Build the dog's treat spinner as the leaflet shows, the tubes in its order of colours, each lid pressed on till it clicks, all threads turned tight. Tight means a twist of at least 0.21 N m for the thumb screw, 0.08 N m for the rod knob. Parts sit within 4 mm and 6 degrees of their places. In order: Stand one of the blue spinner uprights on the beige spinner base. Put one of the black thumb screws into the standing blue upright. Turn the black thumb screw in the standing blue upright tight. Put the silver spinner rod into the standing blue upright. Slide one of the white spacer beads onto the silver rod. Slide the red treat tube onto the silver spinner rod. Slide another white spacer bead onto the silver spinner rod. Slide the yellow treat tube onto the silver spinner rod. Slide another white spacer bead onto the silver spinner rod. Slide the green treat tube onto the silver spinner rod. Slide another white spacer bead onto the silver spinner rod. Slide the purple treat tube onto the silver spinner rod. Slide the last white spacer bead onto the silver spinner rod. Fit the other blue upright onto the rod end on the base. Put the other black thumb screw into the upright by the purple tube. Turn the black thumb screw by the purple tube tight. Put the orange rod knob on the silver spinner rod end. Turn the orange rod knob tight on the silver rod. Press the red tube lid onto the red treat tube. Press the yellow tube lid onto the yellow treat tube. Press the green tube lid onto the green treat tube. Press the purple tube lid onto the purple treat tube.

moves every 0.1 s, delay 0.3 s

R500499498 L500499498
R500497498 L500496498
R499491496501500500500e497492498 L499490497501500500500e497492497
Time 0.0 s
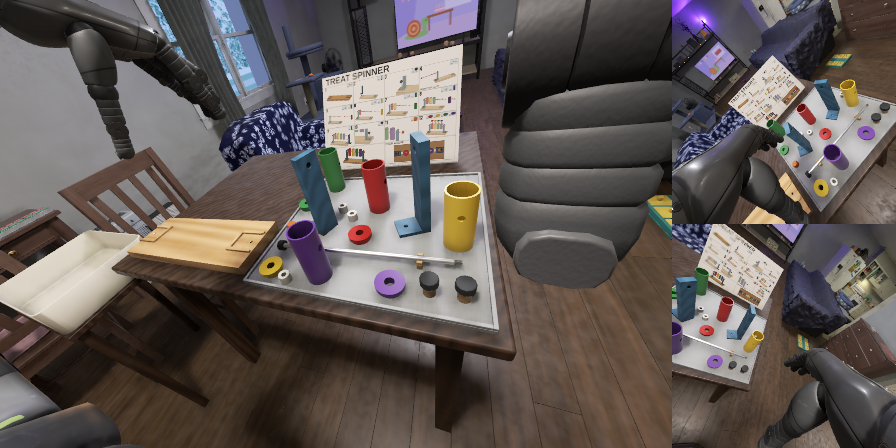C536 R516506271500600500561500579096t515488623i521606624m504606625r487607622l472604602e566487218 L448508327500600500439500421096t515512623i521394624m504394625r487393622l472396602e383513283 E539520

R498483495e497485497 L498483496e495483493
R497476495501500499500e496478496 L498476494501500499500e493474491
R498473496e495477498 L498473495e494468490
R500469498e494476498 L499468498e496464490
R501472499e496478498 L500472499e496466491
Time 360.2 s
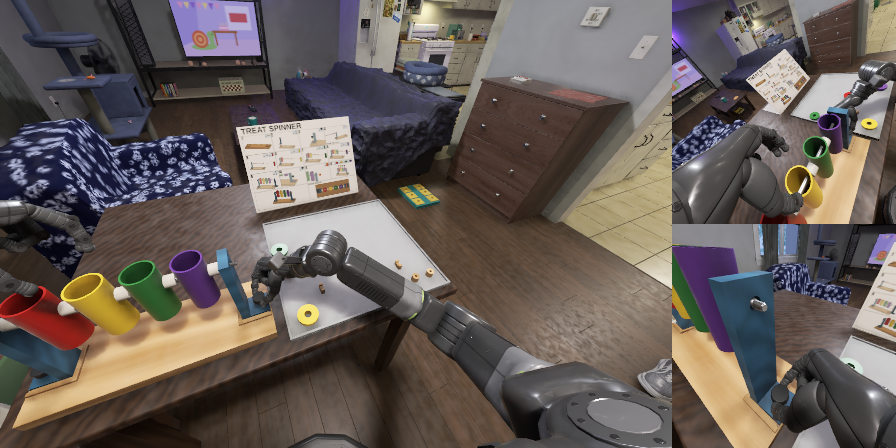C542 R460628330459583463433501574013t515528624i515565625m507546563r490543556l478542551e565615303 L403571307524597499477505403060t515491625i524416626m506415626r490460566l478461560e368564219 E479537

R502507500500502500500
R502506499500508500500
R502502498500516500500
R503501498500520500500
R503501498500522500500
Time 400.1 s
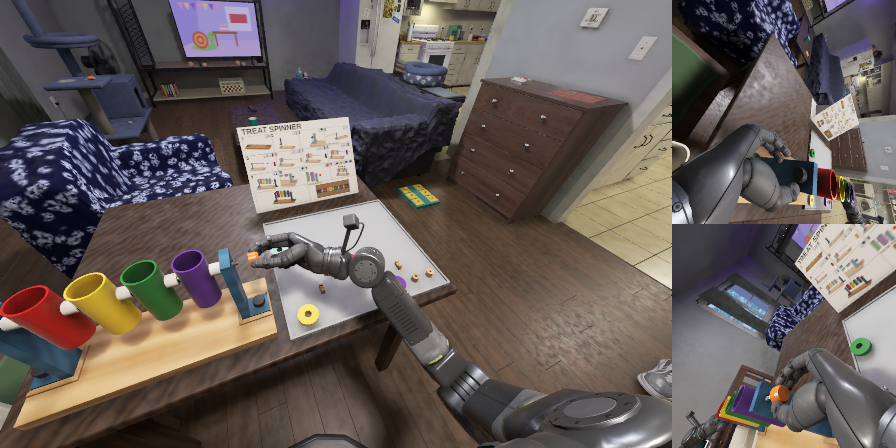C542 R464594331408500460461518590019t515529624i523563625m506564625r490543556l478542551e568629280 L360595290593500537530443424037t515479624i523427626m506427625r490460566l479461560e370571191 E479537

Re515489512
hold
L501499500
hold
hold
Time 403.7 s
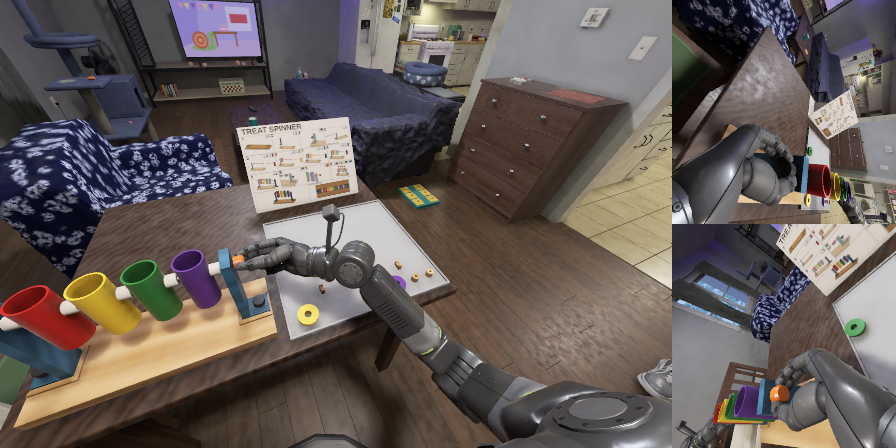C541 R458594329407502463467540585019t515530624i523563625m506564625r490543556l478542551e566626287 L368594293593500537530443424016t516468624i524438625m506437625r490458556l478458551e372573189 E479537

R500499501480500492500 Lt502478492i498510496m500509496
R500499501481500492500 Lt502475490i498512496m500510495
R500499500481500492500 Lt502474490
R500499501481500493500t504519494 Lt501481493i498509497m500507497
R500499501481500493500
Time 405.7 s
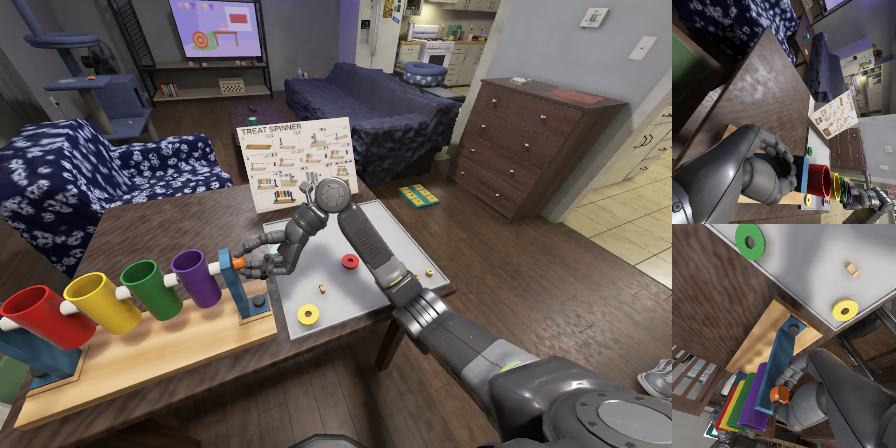C541 R458594329408502461508599485019t515530624i523563625m506564625r490543556l478542551e549612309 L369594293593500537530443424015t515468624i524438625m506438625r490457556l478458551e372573189 E479537

Rt500499500i500499500m500499500
Ri500501500m500501500
Rt500499500i499502500m500502500
Rt501498500i500502500m500502500
Rt501497500i500502500m500502500
Rt500493500i500507500m500507499r500499504l500499503
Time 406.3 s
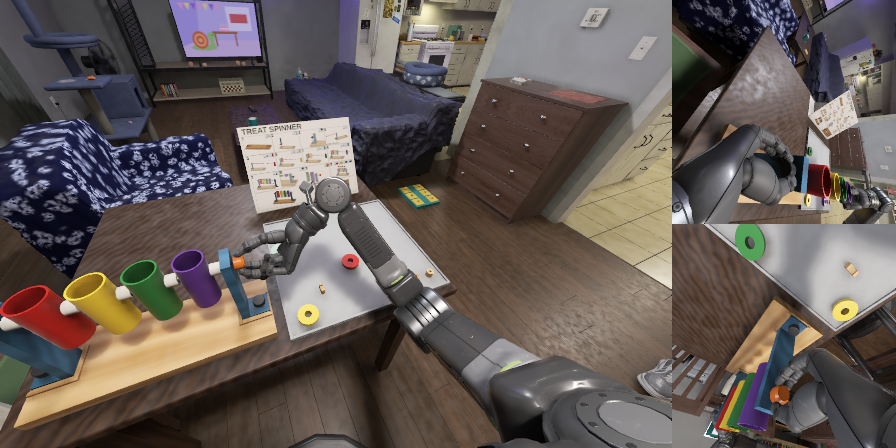C541 R458594329408501461508599485023t515528624i523565625m506566626r490543556l478542551e549611309 L369594293593500537530443424015t515468624i524438625m506438625r490457556l478458551e372573189 E479537

Ri500507500m500507499
Rm500505500r500498507l501498506
Rm500501500r500499504l500499503
Rl500500503
Rr500500502l500500502
hold
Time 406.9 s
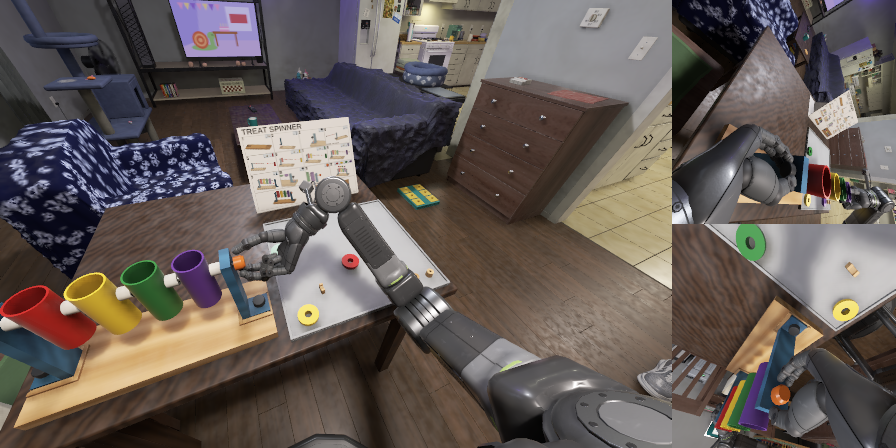C541 R458594330408501461508599485037t515521624i523573625m506574625r490541560l478541554e549611309 L369594293593500537530443424015t515468624i524438625m506438625r490457556l478458551e372573189 E479537

Rr500500502
Rr500500502l501500501
R501501499
R502506498500501501500 Lt503474490i497513495m500510496
R503511498501501502500l500499501
R501512504501501502500
R498508510502501501500
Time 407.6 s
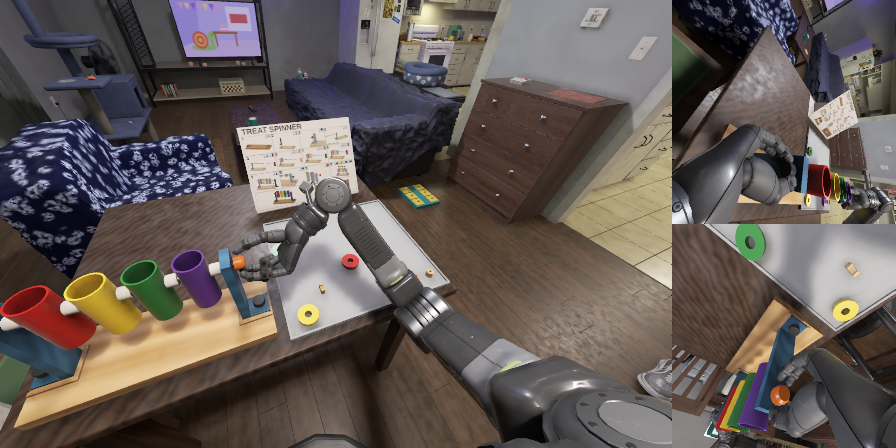C541 R458595329408501461508599485038t515520624i523573625m506574625r490541566l479540559e549611309 L369594293593500537530443424015t515468624i524438625m506438625r490457556l478458551e372573189 E479537

R496492513 Lt503477492i498512496m500508497
R496475512502500501500t501506500 Lt502482494i499510497m500506498
R500475500502500501500 Lt502479493i499511496m500507497
R506488487502500501500t500501500 Lt503476491i498512495m500509496
R510495478502500501500m500497500 Lt503473490i498513495m500510496
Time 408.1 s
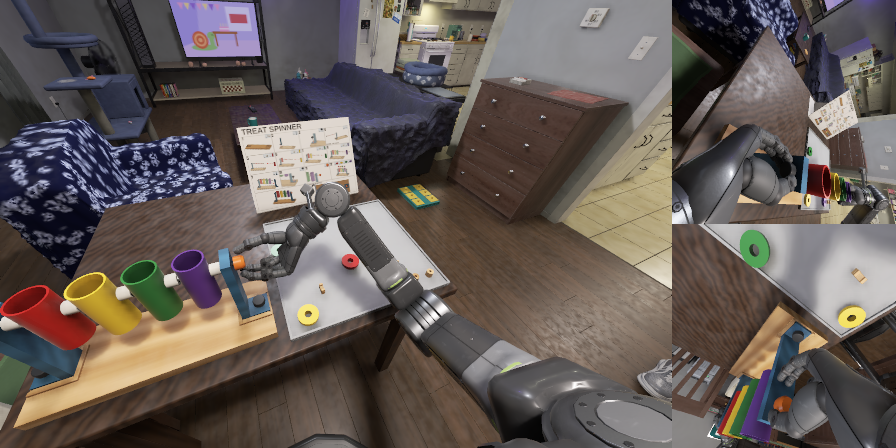C542 R457596333407500463506599487039t515519624i523573625m506574625r490540566l479539559e550612308 L369594293593500537530443424016t515468624i523438625m506437625r490457556l478458551e372573189 E479537

R510496478502500502500t500499500
R507510485502500501500m500496500
R503524495502499501500m500499500 Lt503474490
R499522506502499501500i500497500 Lt502477492i497512496m500508497
R496508514502500501500i500499500 Lt502482494i498510497m500506498
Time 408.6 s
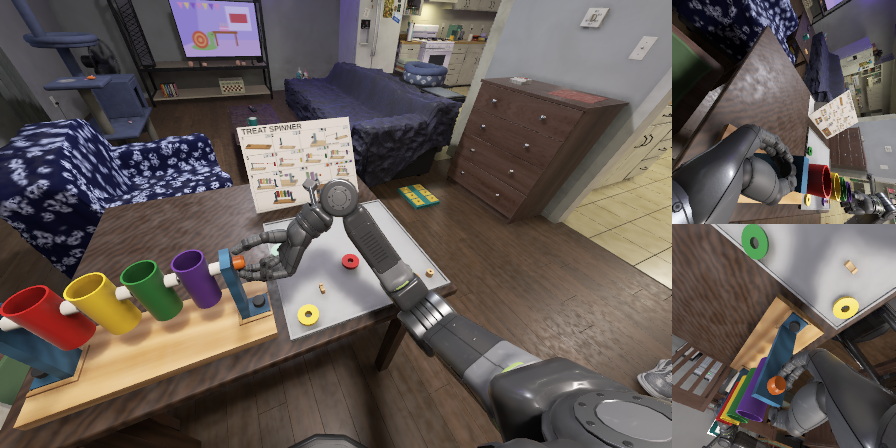C542 R459591326407500463504600491039t515521624i524577626m506573625r490540566l479539559e551612308 L369594293593500537530443424015t515468624i524438625m506438625r490457556l478458551e372573189 E479537

R494503517 Lt502481493m500507497
R494503517502501500500 Lt502482494
R495490514502500501500t504505500 Lm500507497
R497474510502500501500t503507500
R502475498502500501500 Lt502479492i498511496m500507497
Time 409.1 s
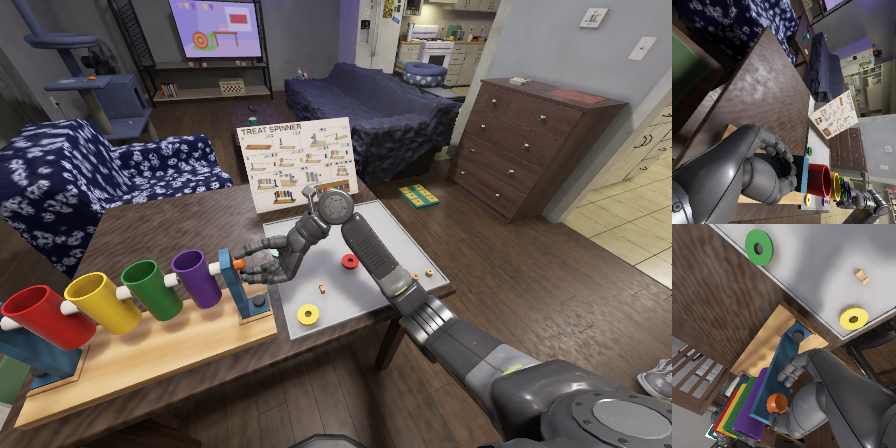C541 R457598330407500462502600494043t512515625i524573625m507573626r490540566l479539559e552614306 L369594293593500537530443424016t516468624i524438625m506437625r490457556l478458551e372573189 E479537

R507489486t500501500 Lt502476491i498512495m500509496
R510497478502500501500t499499500 Lt503474490i497513495m500510496
R510498477
R506511486502500501500i500499500m499496499
R502524497502500501500i499495499
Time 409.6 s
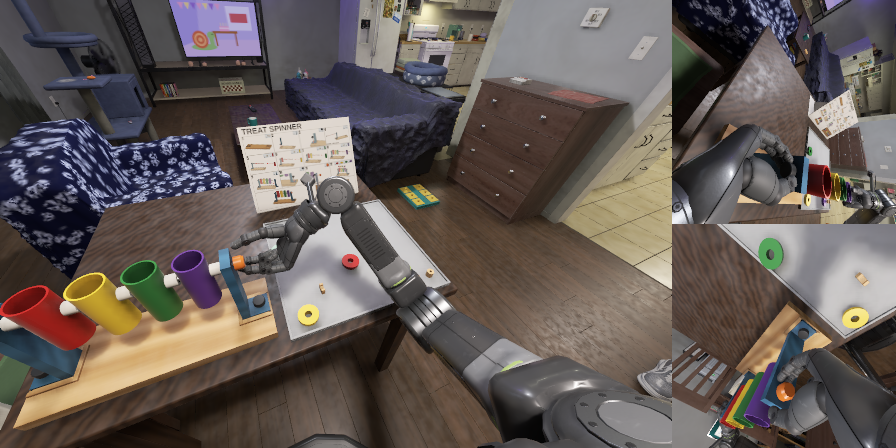C542 R458592330407500462502600497038t516522625i524573625m507577626r490540566l479539559e551611309 L369594293593500537530443424016t516469624i524438625m507438625r490457556l478458551e372573189 E479537

R498521507m500500499
R496508514502500501500i500499500m500501500
R494501517502500501500
R494502517502500501500t504503499i500501500
R496489513t504506499
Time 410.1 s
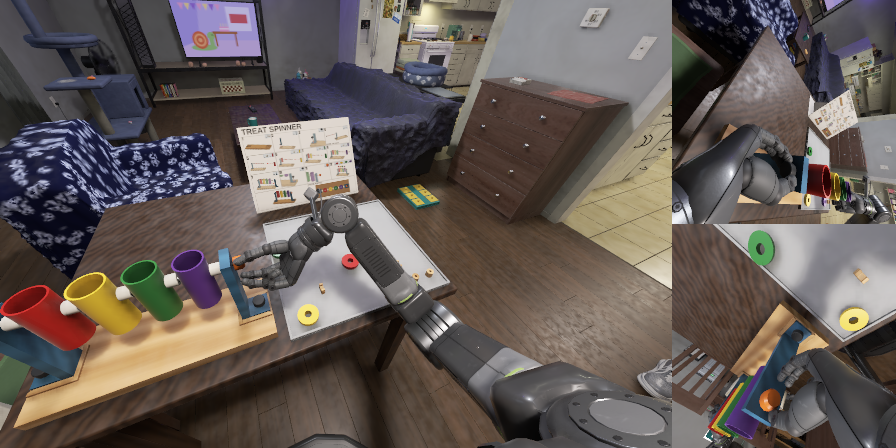C541 R458598327407500463500600501039t513518625i524572625m506573625r490540566l479539559e554616304 L369594293593500537530443424016t516468624i523438625m507437625r490457556l478458551e372573189 E479537

R498473508502500500500t504507499
R503475496502500501500t501503500
R507490485502500501500t499500500
R510499478502500501500
R510500478502500501500t499499500m500496499
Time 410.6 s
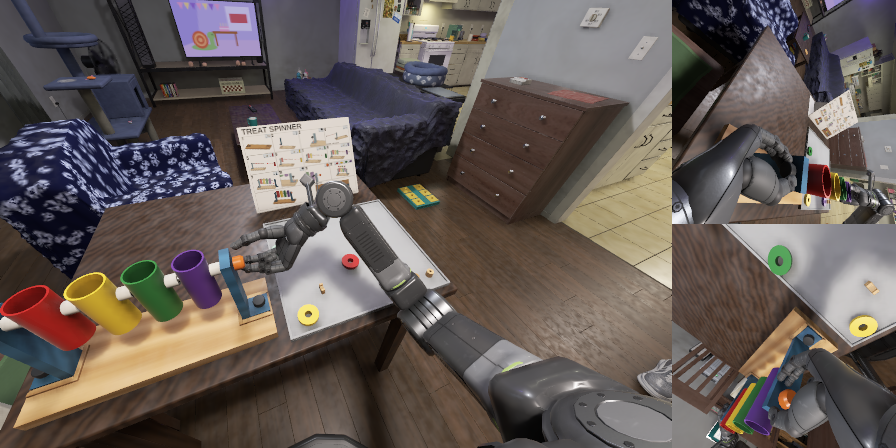C542 R456592333407500462499600504037t516521624i524573625m506574625r490540566l479539559e551612308 L369594293593500537530443424016t516468624i523438625m507437625r490457556l478458551e372573189 E479537

R506512488502500501500m500496499
R501524499i499495500m500499500
R497520509502500501500
R495506514i500499500
R494500517502500501500
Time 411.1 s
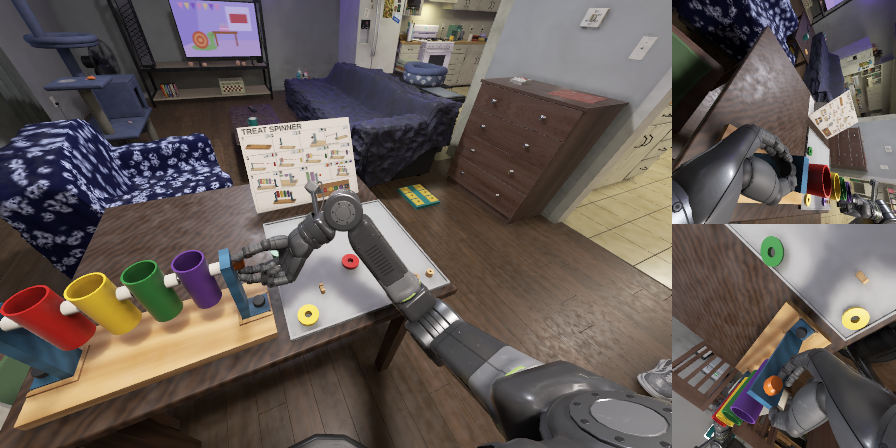C541 R459594325407500463497600508038t515521624i524574625m506573625r490540566l479539559e555615305 L369594293593500537530443424016t516468624i523438625m507437625r490457556l478458551e372573189 E479537

R494500517502500501500
R496488513t504505500
R499473506502500500500t503507500
R503476494502500501500
R507491484502500501500t500501500 Lt501474490i499513495
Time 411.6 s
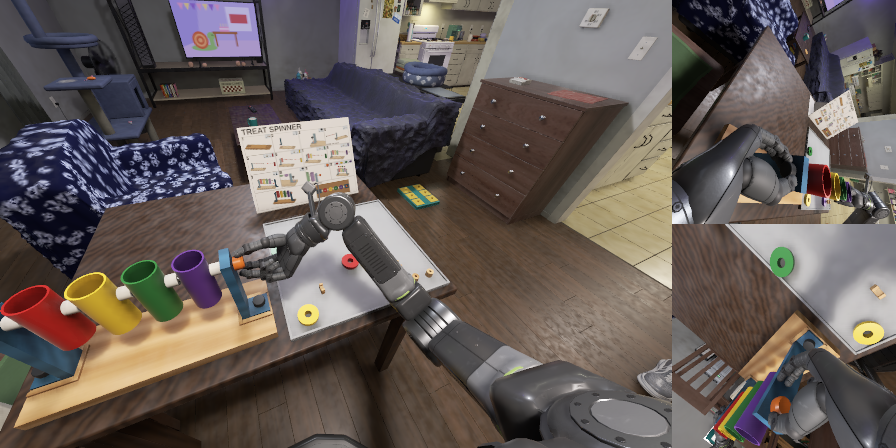C541 R456598332407500462495599511042t514516624i524573625m506573625r490540566l479539559e554615305 L369594293593500537530443424016t516468624i523438625m507437625r490457556l478458551e372573189 E479537

R510501478502500501500t499499500
R510502478502500501500
R506514488502500501500m500496499
R501525500t500499500m500499500
R499522505501500501500 Lt502477492i498511497m499508497
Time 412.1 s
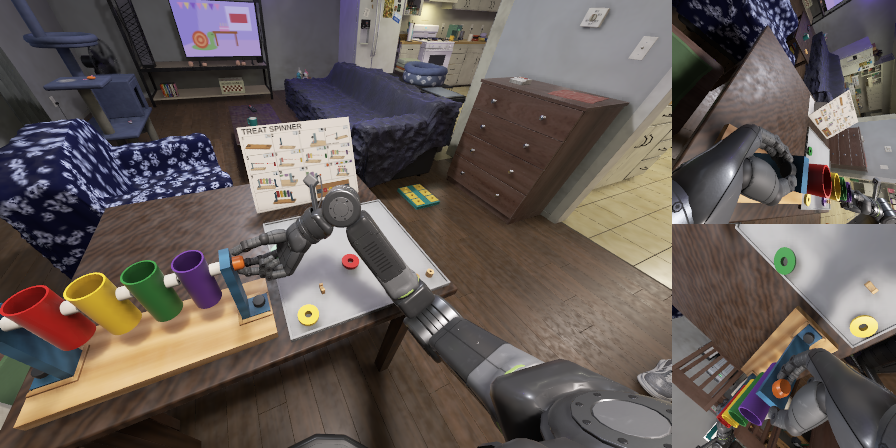C542 R458592327407501463495599515039t515521624i525576626m506575626r490540566l479539559e554614306 L369594293593500537530443424016t516468624i524438625m507437625r490457556l478458551e372573189 E479537

R500510503 Lt501482494i498509497m499506498
Lt502480493m499507497
Lt502482494m500506498
Rt501503500
R499498503t501504500
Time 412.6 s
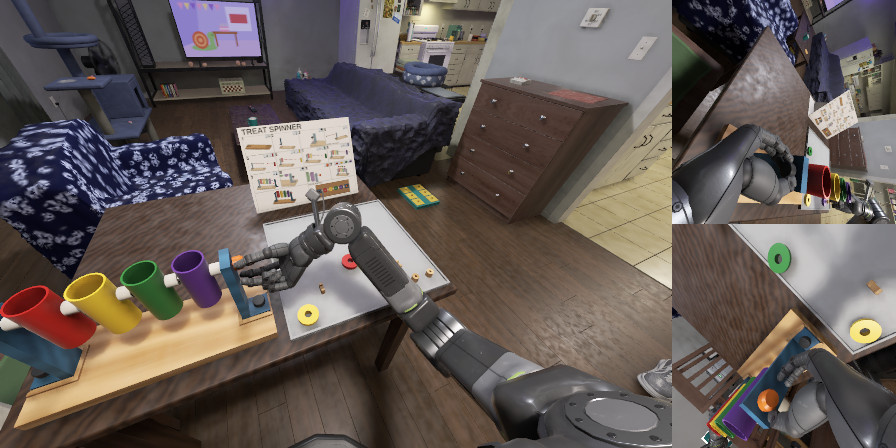C541 R458599326407500463493598517040t515518624i524573625m506573625r490540566l479539559e557618301 L369594293593500537530443424016t515468624i524438625m506437625r490457556l478458551e372573189 E479537

R498495509501500500500
R496495515t501505500
R495499518502500501500
R495494515502500501500t505507499
R498478509502500501500t505509499
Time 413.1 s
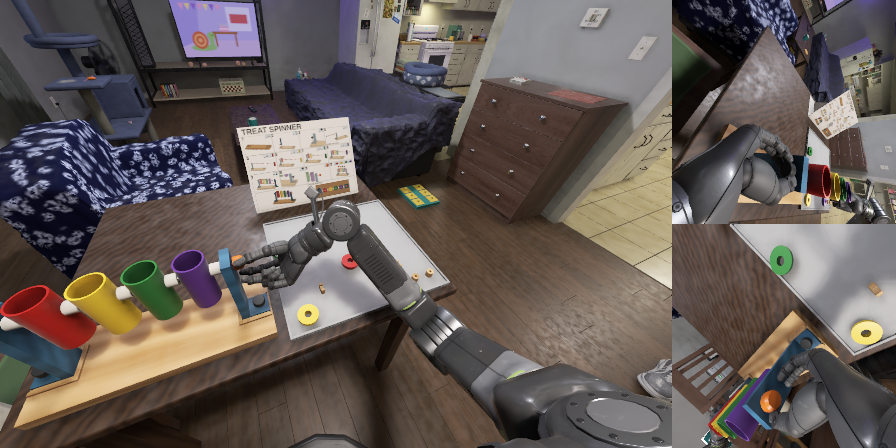C541 R458598328407500462493598517040t512518625i524573625m506573625r490540566l479539559e557618302 L369594293593500537530443424016t515468624i524438625m506437625r490457556l478458551e372573189 E479537

R502472499502500501500t503509499 Lt502480493i498510496m500507497
R506484488502500501500t500501500 Lt502478492i498512496m500508497
R509500480502500501500t498497500 Lt503475490m500510496
R510503476 Lt503474490i497513496
R508509483502500501500 Li497513495m499510496
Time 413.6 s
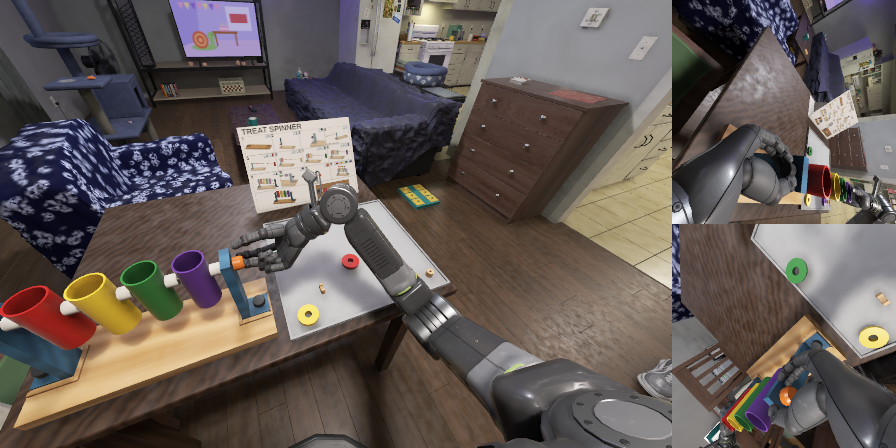C542 R457591332407500462492598521035t517524624i524573625m507575626r490540566l479539559e554613307 L369594293593500537530443424016t515469624i524438625m507437625r490457556l478458551e372573189 E479537

R502521496502500501500m500498499
R497523508502500501500 Lt503477492i498512496m499508497
R495510514501500501500m500501500 Lt502482494i499510497m500506498
R494498516502500501500m500501500 Lt502481493m500507497
R494498518502500501500t503502500 Lt502482494
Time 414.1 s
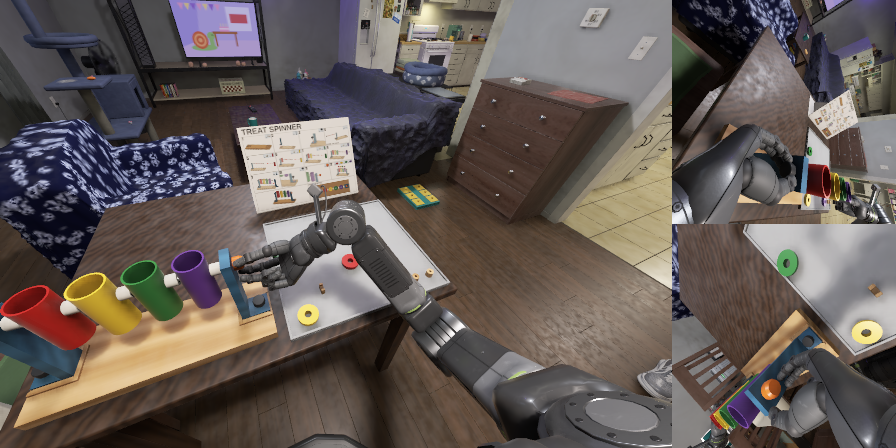C541 R459597326407500463491597524037t515521624i524573625m506573625r490541566l479539559e558618302 L369594293593500537530443424016t515468624i523438625m506437625r490457556l478458551e372573189 E479537

R496492515502500500500t505504500
R499477508502501500500t505507500
R503473496502501501500t503507500
R506486486502500501500t500501500 Lt502479492i498511496
R509501481502500501500t499499500 Lt502476491i498512495m500508497
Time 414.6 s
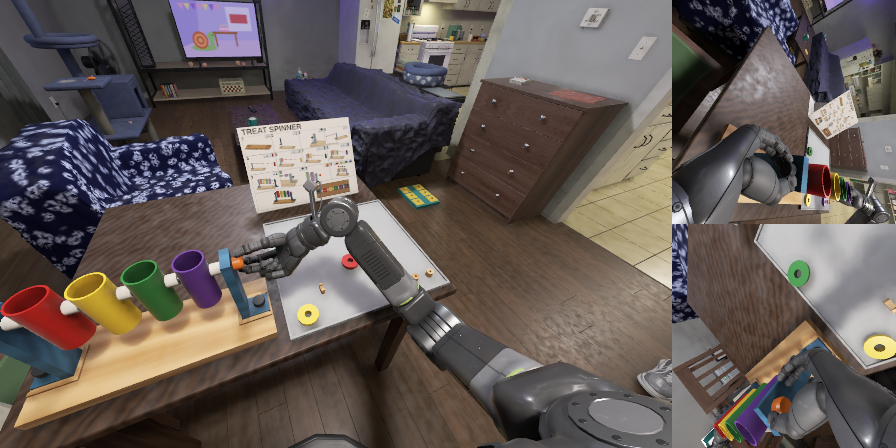C541 R456596333407500462489596527040t515518624i524573625m506574625r490540566l479539559e556616304 L369594293593500537530443424016t516468624i524438625m506437625r490457556l478458551e372573189 E479537

R510505477m499496500 Lt503474490i497513495m500510496
R507511485502500501500m499495499e507512485
R501522498
R497521510502499501500i499496500m501500500 Lt502477491i498512496m500508497
R495509515502500501500i500499500m500501500 Lt502482494i499510497m500506498
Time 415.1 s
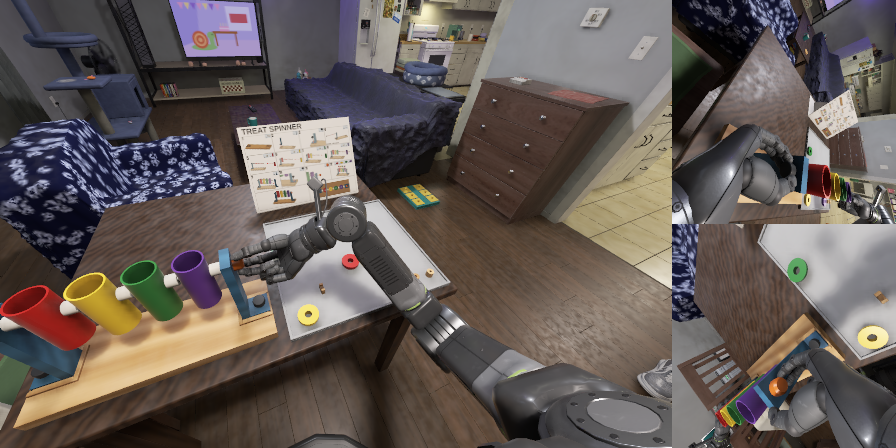C542 R459593325407500463488595530040t516520624i525577626m506574625r490540566l479539559e558617303 L369594293593500537530443424016t515468624i523438625m506437625r490457556l478458551e372573189 E479537

R494497516502500501500
R494497517502500501500t502503500i500501500
R496491514 Lt501482494
R500476505501501500500t504508500
R504473495502501501500t503508499
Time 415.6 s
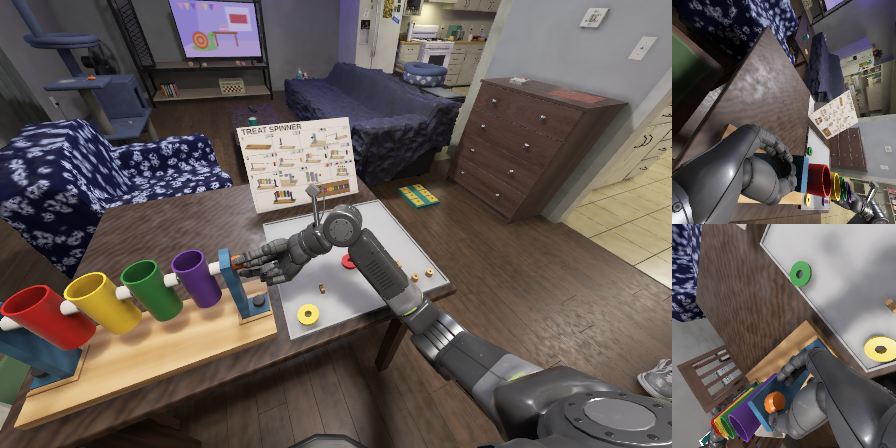C541 R457597330407500462486593534043t512515625i524573625m506573625r490540566l479539559e557619301 L369594293593500537530443424016t516468624i523437625m506437625r490457556l478458551e372573189 E479537

R507487485t500502500 Lt501480493
R509504481502500501500t499499500 Lt502478492i498512496m500508497
R509507478502500501500 Lt501480493i498510496m500507497
R506512486502500501500m500495500 Lt502478492i498512496m500508497
R500521500502499501500i499496499m500498500 Lt502475490i498513495m500509496
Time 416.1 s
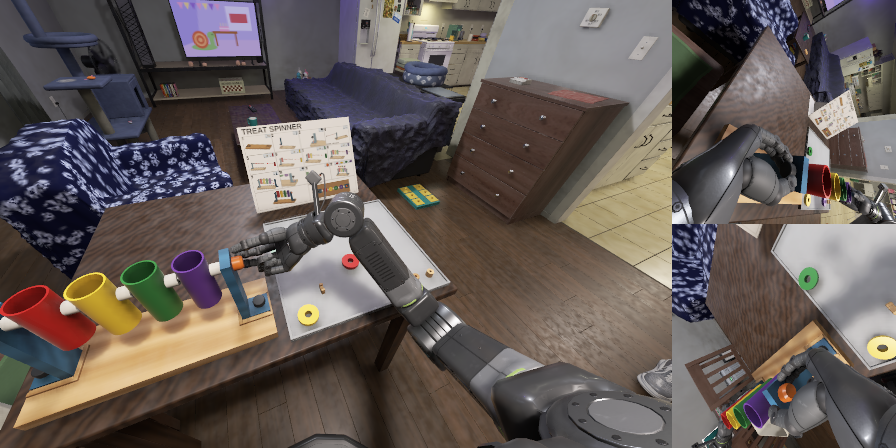C542 R457591329407500463486592536038t516522624i524573625m506577626r490540566l479539559e556616303 L369594293593500537530443424016t516469624i523438625m506437625r490457556l478458551e372573189 E479537

R496521512t500499500 Lt502474490
R495507515502500501500i500499500m500501500 Lt501481494i498510497m500506498
R495496515 Lt501482494
R494495517502501501500t502503500
R496489513502500501500t504505500
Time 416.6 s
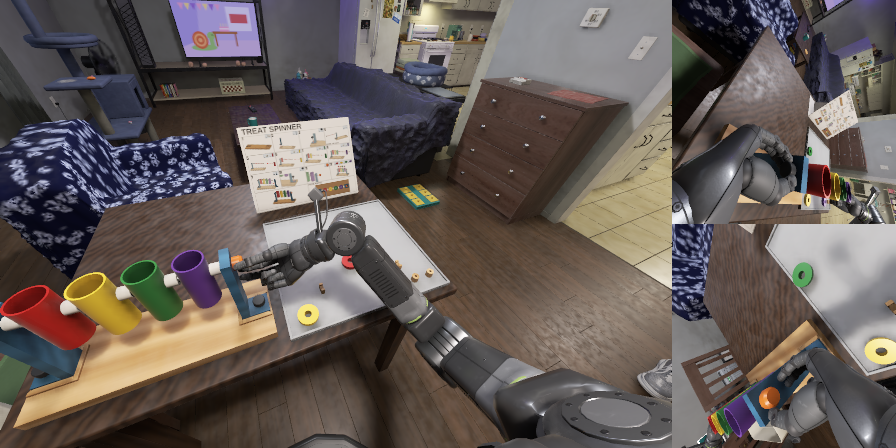C541 R457599328407500462484591539039t514519625i523573625m506573625r490540566l479539559e560621298 L369594293593500537530443424016t515468624i524438625m507437625r490457556l478458551e372573189 E479537

R500476503t504508500
R505474492502500500500t503507499 Lt501480493m500507497
R507489485502501501500t500501500 Lt502477492i498512496m500508497
R509505482502500501500t499499500 Lt502475490i498513495m500509496
R509509478502500501500m500496499 Lt503474490i498514495m499510496
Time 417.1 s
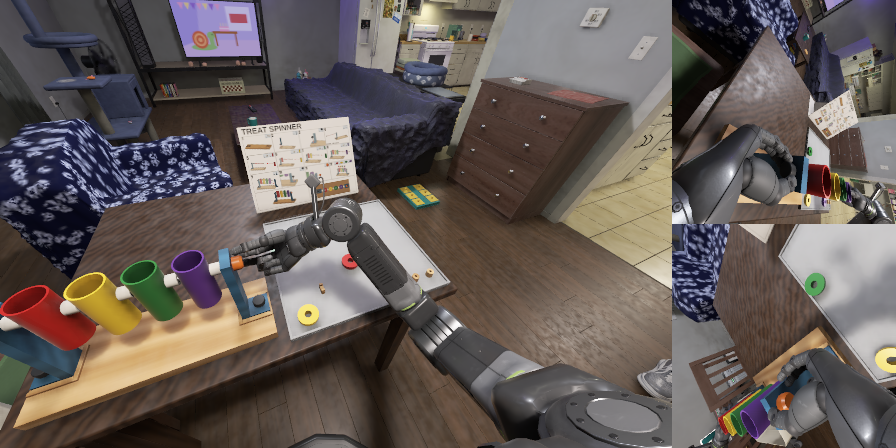C542 R456592332407500462483589542037t516521625i524573625m506573625r490540566l479539559e557618302 L369594293593500537530443424016t515469624i523438625m507437625r490457556l478458551e372573189 E479537

R506513487502500501500
R500522502
R497522511501499501500i499496499
R497513509i500499500m500501500
Lt502477491i498512495m500508497
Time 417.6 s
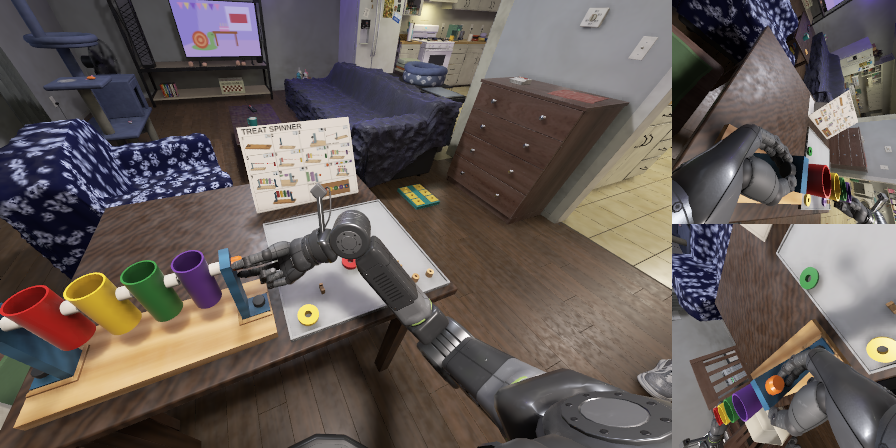C542 R459595325407500463482587546038t515521624i524575626m507573625r490540566l479539559e560621298 L369594293593500537530443424016t515468624i523438625m506437625r490457556l478458551e372573189 E479537

R501501501 Lt502474490i498514495m500509496
Lt501481494i499510497m501506498
R501499501 Lt501482494
R499494505501501500500t501504499 Lm500506498
R497490510502500501500
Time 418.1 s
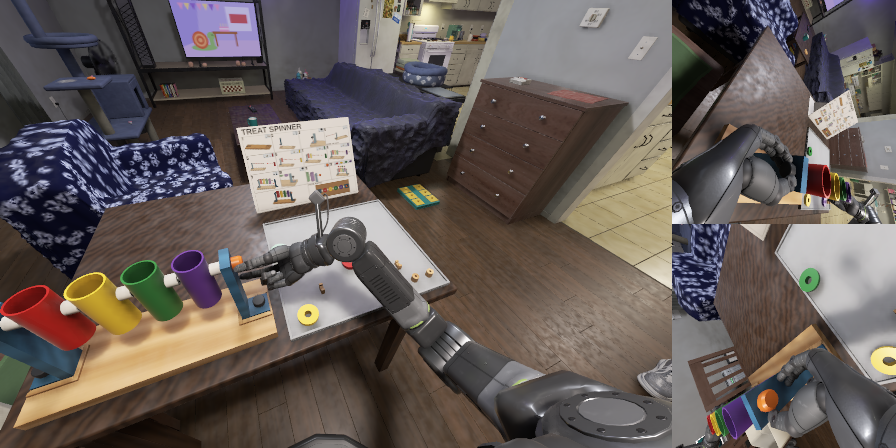C541 R457600328407500462481587546040t514518625i524573625m507574625r490540566l479539559e561622296 L369594293593500537530443424016t515468624i523438625m506437625r490457556l478458551e372573189 E479537

R494491515503500501500t502504499
R494492517503500502500t504505500
R498483508503501501500t505508500
R504473496503501501500t505510500
R507480486503500501500t502505500 Lt502480493i498511496m500507497
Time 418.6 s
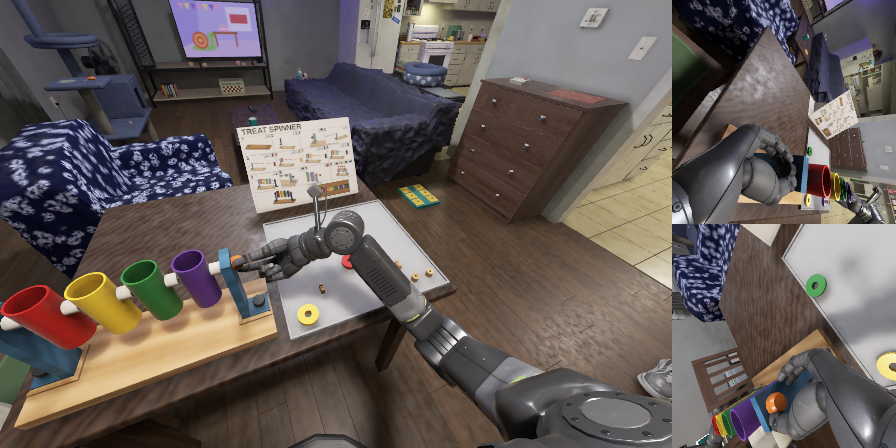C541 R456597331408500462480585549043t512515624i524573625m507574625r490540566l479539559e559620299 L368594293593500537530443424016t515468624i524438625m506437625r490457556l478458551e372573189 E479537

R508499482503500502500t499499500 Lt503477492i498512496m500508497
R508512480503499502500t498497500 Lt502480493i498511496m500507497
R508513481m499496500
R502518496502500501500m499496500 Lt502478492i497512496m500508497
R496521511503500501500m500499500 Lt502480493i498510496m500506498
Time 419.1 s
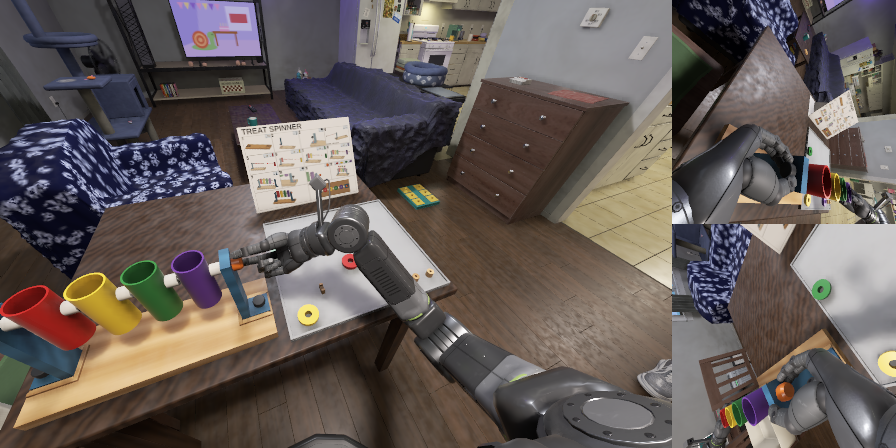C542 R458592328407500463479582553037t516523624i524573625m507577626r490540566l479539559e559619299 L369594293593500537530443424016t515469624i524438625m507437625r490457556l478458551e372573189 E479537

R493511518503500502500 Lt502482494
R495497515503500502500
R495491515503500501500t501501500 Lt502480493
R495490515503500501500t504503500 Lt502482494
R499481505503501501500t505506500
